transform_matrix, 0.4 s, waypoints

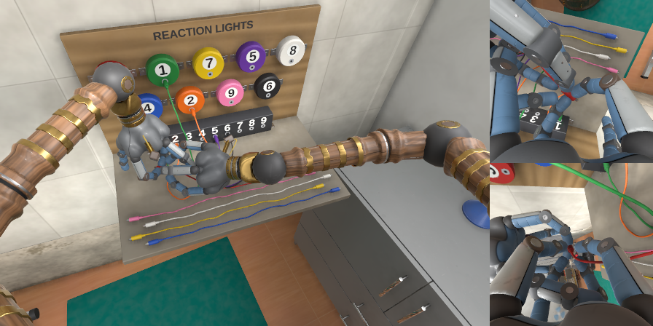R 712 179 175, 52 78 -34, -72 19 -66, 26, tips 0 -24 178, 22 0 178, 0 22 178, -24 0 178. L 732 207 161, -11 -16 -98, -84 54 0, 6, tips 0 13 162, 120 0 176, 0 -13 163, -116 0 176. Base. Camera 169 184 821, 60 -24 -77, -33 -94 4
right matrix: 0.458 -0.724 0.517 0.712 -0.591 0.187 0.785 0.179 -0.664 -0.665 -0.342 0.175; gripper: 0.026; thumb: 0.000 -0.024 0.178; index: 0.022 0.000 0.178; middle: 0.000 0.022 0.178; ring: -0.024 0.000 0.178
left matrix: -0.533 -0.839 -0.107 0.732 -0.824 0.544 -0.157 0.207 0.190 0.004 -0.982 0.161; gripper: 0.006; thumb: 0.000 0.013 0.162; index: 0.120 0.000 0.176; middle: 0.000 -0.013 0.163; ring: -0.116 0.000 0.176
base: 0.000 0.000 0.000

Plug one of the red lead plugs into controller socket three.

right matrix: 0.454 -0.723 0.522 0.712 -0.594 0.191 0.782 0.179 -0.665 -0.664 -0.342 0.173; gripper: 0.016; thumb: 0.000 -0.021 0.177; index: 0.017 0.000 0.176; middle: 0.000 0.018 0.176; ring: -0.020 0.000 0.176
left gripper: 0.000; thumb: 0.000 0.005 0.157; middle: 0.000 -0.002 0.154
